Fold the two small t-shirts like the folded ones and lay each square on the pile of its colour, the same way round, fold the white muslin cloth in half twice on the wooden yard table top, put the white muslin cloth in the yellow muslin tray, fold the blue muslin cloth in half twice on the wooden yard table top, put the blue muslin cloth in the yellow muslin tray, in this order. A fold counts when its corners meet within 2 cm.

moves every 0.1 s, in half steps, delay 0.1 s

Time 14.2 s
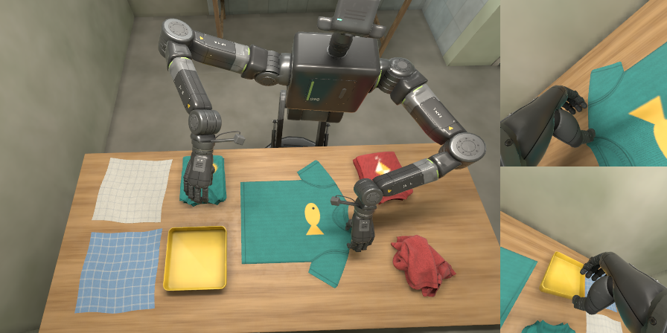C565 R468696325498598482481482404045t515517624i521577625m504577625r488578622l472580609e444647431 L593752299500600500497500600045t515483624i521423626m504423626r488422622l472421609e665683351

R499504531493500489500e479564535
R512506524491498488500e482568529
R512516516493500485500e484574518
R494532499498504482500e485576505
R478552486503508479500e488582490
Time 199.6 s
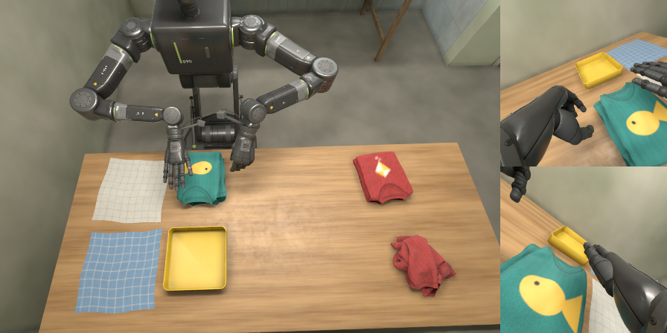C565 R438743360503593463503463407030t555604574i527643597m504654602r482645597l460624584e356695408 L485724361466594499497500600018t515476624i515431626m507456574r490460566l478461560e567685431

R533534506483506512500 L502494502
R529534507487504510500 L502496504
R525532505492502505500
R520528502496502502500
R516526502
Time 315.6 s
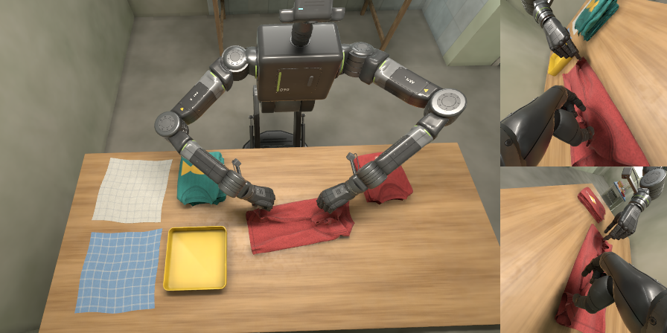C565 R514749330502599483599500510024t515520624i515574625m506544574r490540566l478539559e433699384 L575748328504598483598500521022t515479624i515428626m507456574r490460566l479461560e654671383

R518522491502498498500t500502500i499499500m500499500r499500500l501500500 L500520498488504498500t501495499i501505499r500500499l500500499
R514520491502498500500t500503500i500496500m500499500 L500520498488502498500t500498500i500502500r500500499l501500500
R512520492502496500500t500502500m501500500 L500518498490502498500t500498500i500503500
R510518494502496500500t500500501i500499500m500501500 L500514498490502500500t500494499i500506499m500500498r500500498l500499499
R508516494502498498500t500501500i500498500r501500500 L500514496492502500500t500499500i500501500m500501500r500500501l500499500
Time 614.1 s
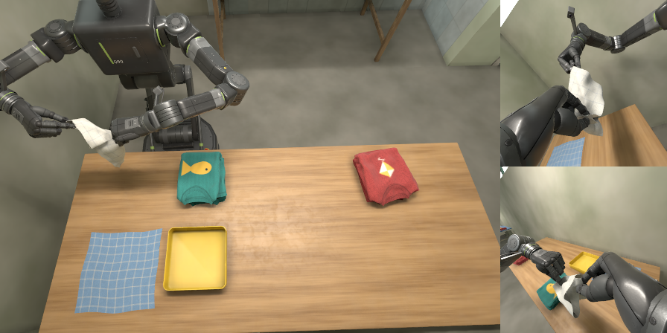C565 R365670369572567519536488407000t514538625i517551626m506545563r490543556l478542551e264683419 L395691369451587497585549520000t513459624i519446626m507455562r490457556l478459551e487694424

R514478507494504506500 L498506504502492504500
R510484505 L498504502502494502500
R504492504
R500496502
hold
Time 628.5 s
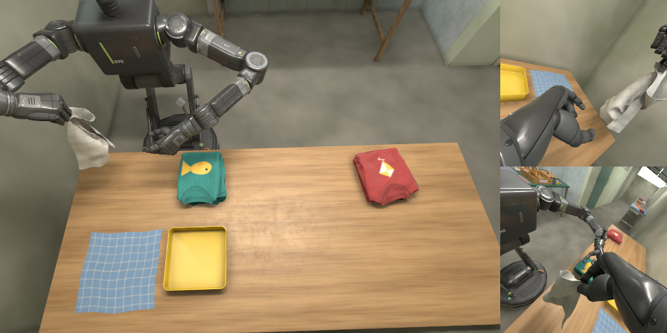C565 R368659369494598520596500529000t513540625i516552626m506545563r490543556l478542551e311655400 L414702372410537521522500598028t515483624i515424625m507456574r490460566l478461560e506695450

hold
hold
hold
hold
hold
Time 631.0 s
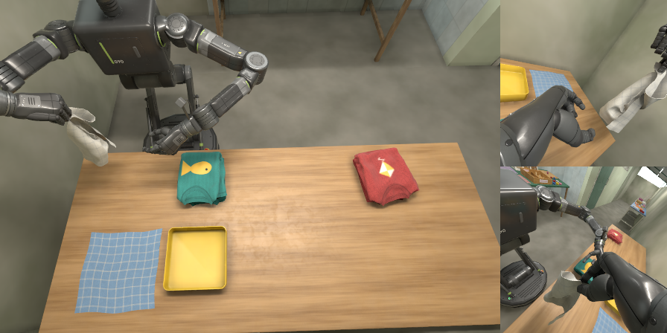C565 R368659369494598520596500529000t513540625i516552626m506545563r490543556l478542551e311655400 L414702372410537520522500598028t515483624i515424625m507456574r490460566l478461560e506695450

hold
hold
hold
hold
hold
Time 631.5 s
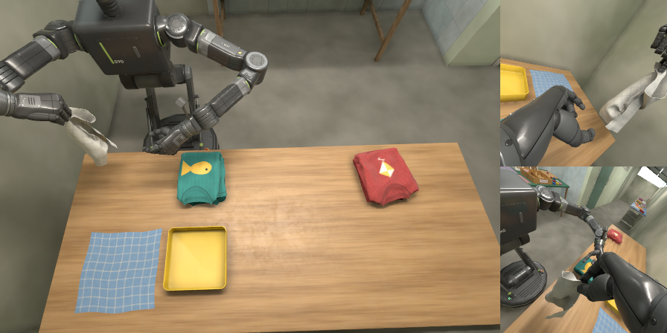C565 R368659369494598520596500529000t513540625i516552626m506545563r490543556l478542551e311655400 L414702372410537521522500598028t515483624i515424625m507456574r490460566l478461560e506695450

hold
hold
hold
hold
hold
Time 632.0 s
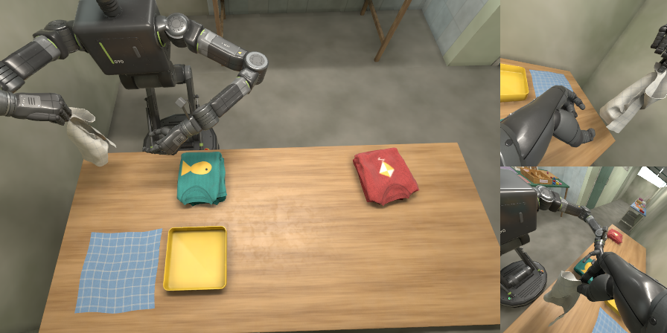C565 R368659369494598520596500529000t513540625i516552626m506545563r490543556l478542551e311655400 L414702372410537521522500598028t515483624i515424625m507456574r490460566l478461560e506695450

hold
hold
hold
hold
hold
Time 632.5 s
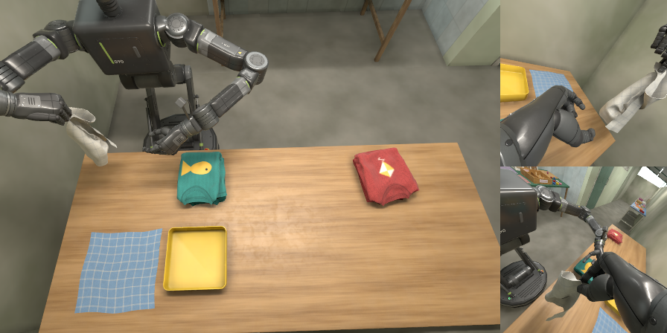C565 R368659369494598520596500529000t513540625i516552626m506545563r490543556l478542551e311655400 L414702372410537520522500598028t515483624i515424625m507456574r490460566l478461560e506695450

hold
hold
hold
hold
hold
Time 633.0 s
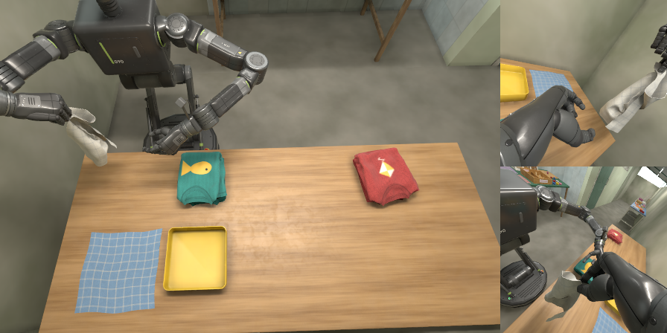C565 R368659369494598520596500529000t513540625i516552626m506545563r490543556l478542551e311655400 L414702372410537520522500598028t515483624i515424625m507456574r490460566l478461560e506695450

hold
hold
hold
L488502501500504502500
L480506501500508502500
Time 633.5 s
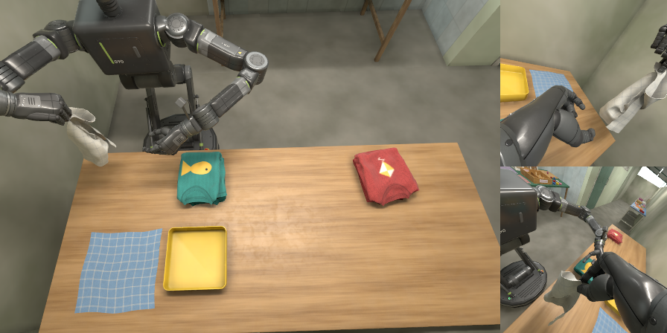C565 R368659369494598520596500529000t513540625i516552626m506545563r490543556l478542551e311655400 L414702372410537520522500598028t515483624i515424625m507456574r490460566l478461560e506695450

L470510500502510504500
L462514499502512506500t500499500i500501500
L450520498502518506500
L442524498501522508500
L434526497503524508500t500495499i500505499l501500499
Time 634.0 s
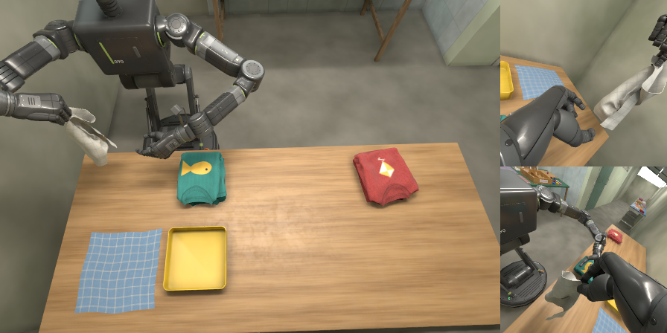C565 R368659369494598520596500529000t513540625i516552626m506545563r490543556l478542551e311655400 L405705372411533531533500595027t515482624i515424625m507456574r490460566l478461560e501701443

L430528497505524508500t500498500i500502500l501500500
L432528499505524508500t500494499i500506499l500500499
L438526499503524508500t500500501i500500501l500501500
L448520498504520506500t500497500i500503500e451522460
L456516499504516504500t500501500i500499500e458514467
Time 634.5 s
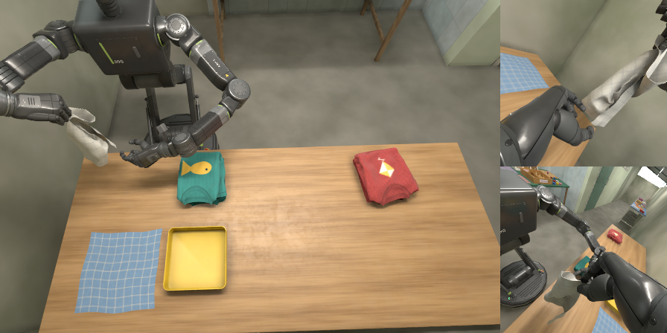C565 R368659369494598520596500529000t513540625i516552626m506545563r490543556l478542551e311655400 L389713372418524551553500585020t515477624i515429625m507456574r490460566l479461559e486712431

L466512500502512504500t500501500e466510477
L476508500500508504500
L488504503
hold
hold
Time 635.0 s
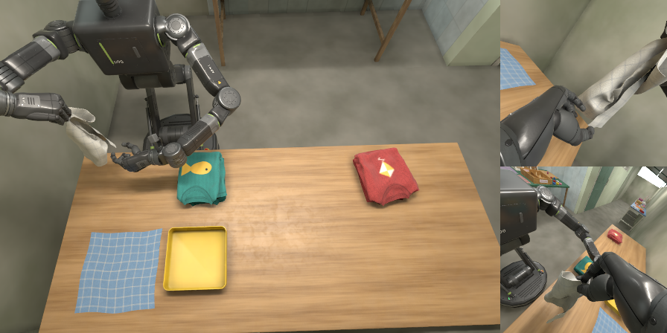C565 R368659369494598520596500529000t513540625i516552626m506545563r490543556l478542551e310655400 L381716372423521560561501579021t515479624i515428625m507456574r490460566l479461559e478714425

hold
hold
L492500505t500499500
L485502511t500498500i500502500
L477504518t500495499i500504499l500499500
L472504524t500498500i500501500
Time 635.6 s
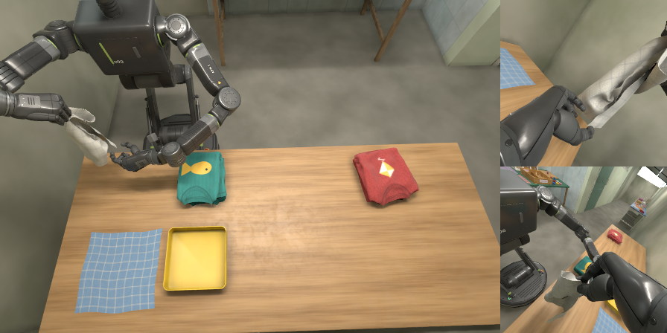C565 R368659369494598520596500529000t513540625i516552626m506545563r490543556l478542551e310655400 L380716372422521560561501579020t515478624i515428625m507456574r490460566l479461559e478715425

L468506526t500497500i500502500
L468506526t501492499i501507499m500500498r500500498l500500498
L474504522t500501500i500499500m499500500r500500501l501500500
L483502515t500494499i500505499m499500500r500500499
L491500507t499504501i499498501m500500502r500500501l500500501
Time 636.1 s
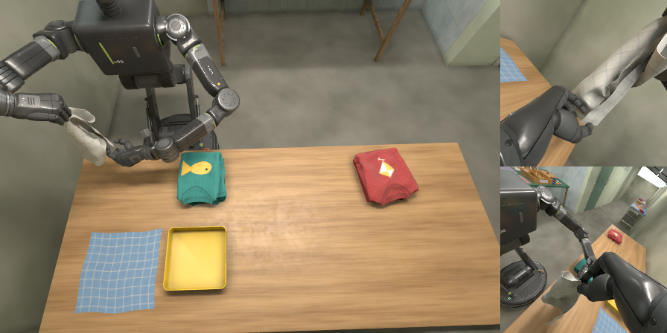C565 R368659369494598520596500529000t513540625i516552626m506545563r490543556l478542551e310655400 L372718378423521560561501579011t516471624i516434624m507457573r490460565l479461558e477717426

Lm500500501
hold
hold
hold
hold
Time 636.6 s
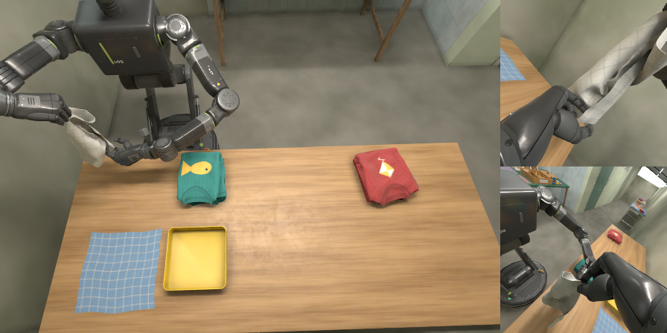C565 R368659369494598520596500529000t513540625i516552626m506545563r490543556l478542551e311655400 L371718379422521560561501579015t515475625i515432625m506457574r490460566l478461559e477717426

hold
hold
hold
hold
hold
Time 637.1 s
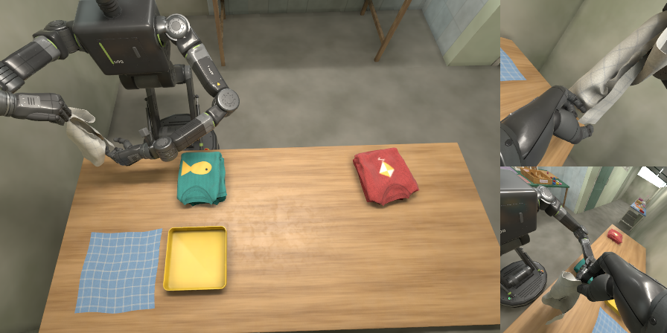C565 R368659369494598520596500529000t513540625i516552626m506545563r490543556l478542551e311655400 L371718379422521560561501579015t515475625i515432625m506457574r490460566l478461559e477717426

hold
hold
hold
hold
hold
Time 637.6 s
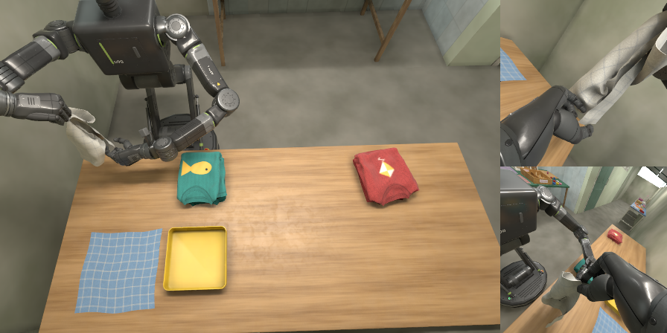C565 R368659369494598520596500529000t513540625i516552626m506545563r490543556l478542551e310655400 L371718379422521560561501579015t515475625i515432625m506457574r490460566l478461559e477717426

hold
Lt500499500
L498498504
L495498508t500498500
L493498510t500499500i500501500
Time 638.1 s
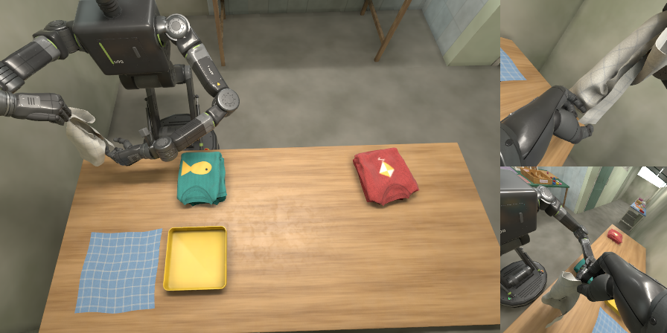C565 R368659369494598520596500529000t513540625i516552626m506545563r490543556l478542551e310655400 L371718379422521560561501579015t515474625i515432625m506457574r490460566l478461559e477717426

L493498510t500499500i500502500
L493498510
L495498508
hold
hold
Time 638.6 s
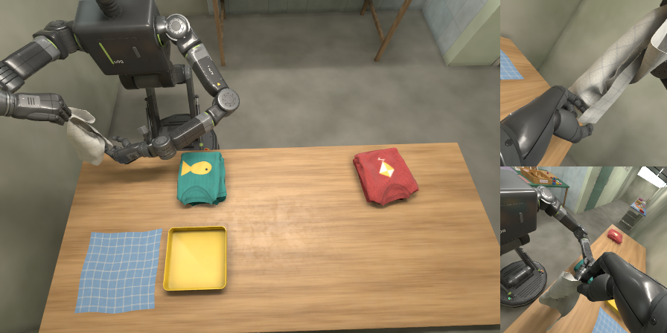C565 R368659369494598520596500529000t513540625i516552626m506545563r490543556l478542551e310655400 L370718381422521560561501579013t515473625i515433625m506457574r490460566l478461559e477717426

hold
Lt500497500i500503500
Lt500494500i500505500
Li500505500
Lt500495500i500505500
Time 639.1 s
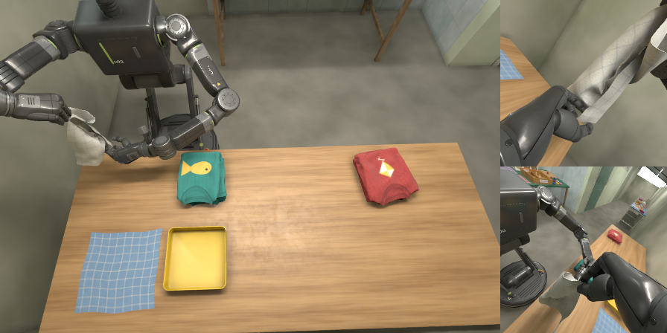C565 R368659369494598520596500529000t513540625i516552626m506545563r490543556l478542551e311655400 L370718381422521560561501579009t515470625i515436626m506457574r490460566l478461559e477717426

Lt500495500i501505500
Lt500495500i501505500
Lt500495500i501505500
Lt500495500i500505500
Lt500495500i500505500
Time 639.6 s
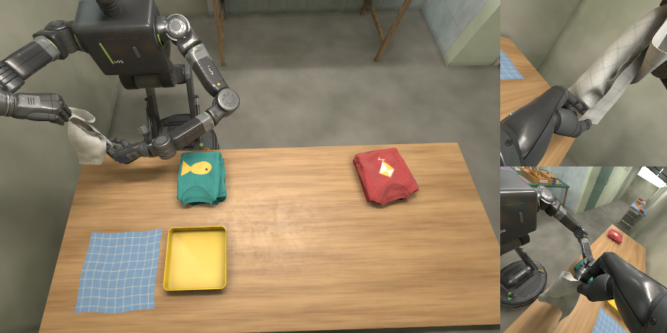C565 R368659369494598520596500529000t513540625i516552626m506545563r490543556l478542551e311655400 L370718381422521560561501579000t515463625i516443626m506457574r490460566l478461559e477717426

Lt500494499i501506499
Lt500493499i501507498
Li501507498
Lt500493497i501508497
Lt501483493i503519493m500500497r500500498l501500498
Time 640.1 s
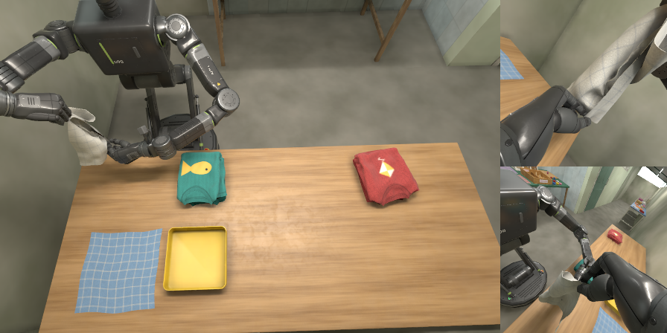C565 R368659369494598520596500529000t513540625i516552626m506545563r490543556l478542551e311655400 L370718381422521560561501579000t515459625i516445626m506457574r490460566l478461559e477717426

Lt503474488i505527488r500500497
Lt503471487i506529486m500500497l501500497
Lm500500497r500500497
L500496502m500500497r500500497l501500498
Lm500500497r500500497l500500498
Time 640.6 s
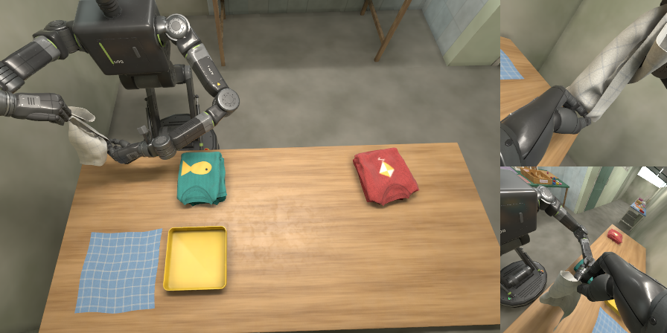C565 R368659369494598520596500529000t513540625i516552626m506545563r490543556l478542551e310655400 L370718381422521560561501579000t516458625i516446626m506456571r490460563l479461556e477717426

Lm500500497r500500497l500500498
L500498502m500500497l500500498
Lt502475488m500500497r500499497l500499498
Lm500500497l500499498
Lm500499498
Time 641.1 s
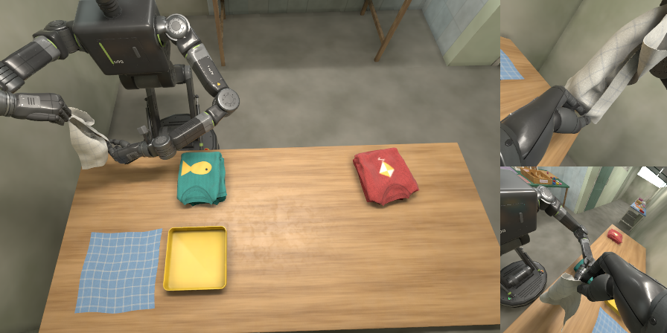C565 R368659369494598520596500529000t513540625i516552626m506545563r490543556l478542551e311655400 L370718381422521560561501579000t516457624i516445627m506456566r491460559l479460553e477717426

Lm500499498r499499499l500499499
Ll500499499
Lr499499499
Lr500499499l500499499
Lr500498499
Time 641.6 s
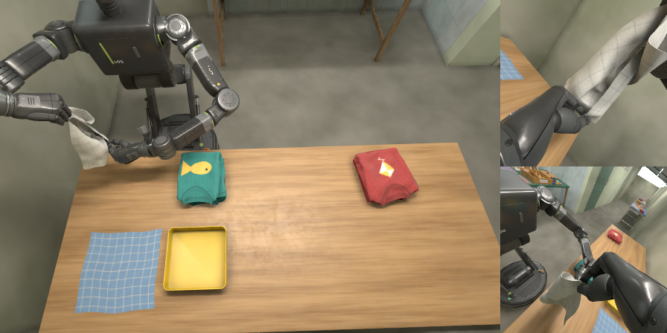C565 R368659369494598520596500529000t513540625i516552626m506545563r490543556l478542551e311655400 L370718381422521560561501579000t516457624i516445627m506455563r490459557l478459551e477717426

hold
hold
hold
hold
hold
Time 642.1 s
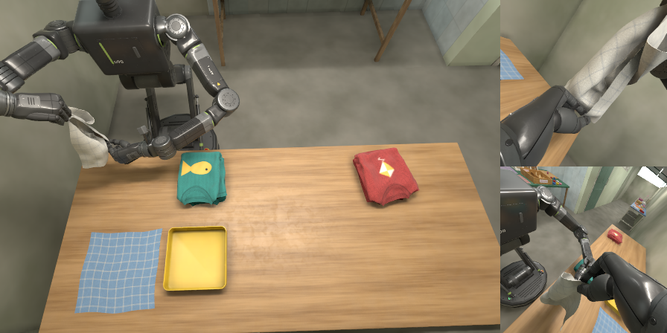C565 R368659369494598520596500529000t513540625i516552626m506545563r490543556l478542551e311655400 L370718381422521560561501579000t516457624i516445627m506455563r490457556l478458551e477717426

hold
hold
hold
hold
hold
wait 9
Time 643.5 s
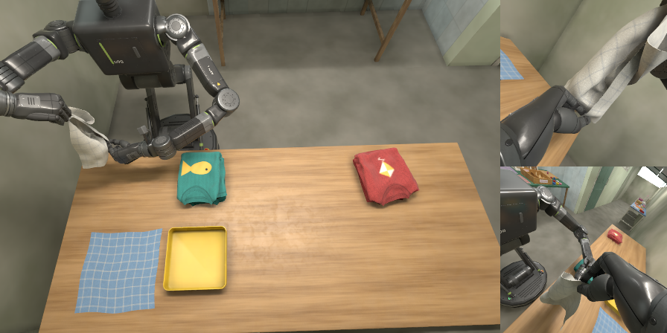C565 R368659369494598520596500529000t513540625i516552626m506545563r490543556l478542551e310655400 L370718381422521560561501579000t516457624i516445627m506455563r490457556l478458551e477717426

hold
hold
hold
hold
hold
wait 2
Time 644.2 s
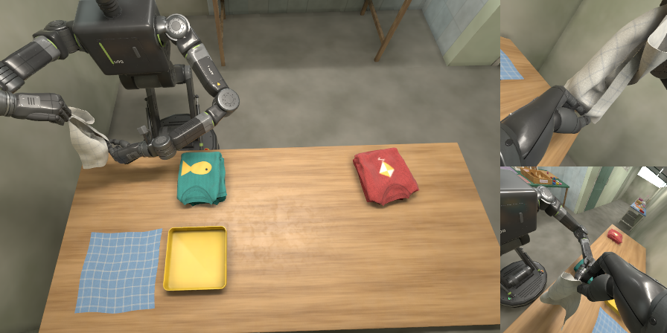C565 R368659369494598520596500529000t513540625i516552626m506545563r490543556l478542551e310655400 L370718381422521560561501579000t516457624i516445627m506455563r490457556l478458551e477717426

hold
hold
hold
hold
hold
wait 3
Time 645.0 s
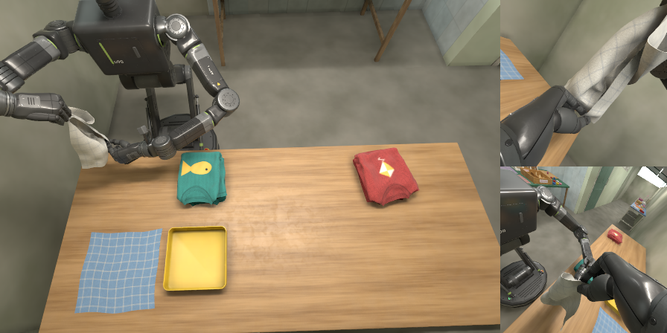C565 R368659369494598520596500529000t513540625i516552626m506545563r490543556l478542551e311655400 L370718381422521560561501579000t516456624i516445627m506455563r490457556l478458551e477717426

hold
R494498502502506500500 L508494503498496498500
R490500501504512500500 L516492501498494496500
R486500503504516500500 L520490501496494496500
R486500503504516502500 L520490499496494496500
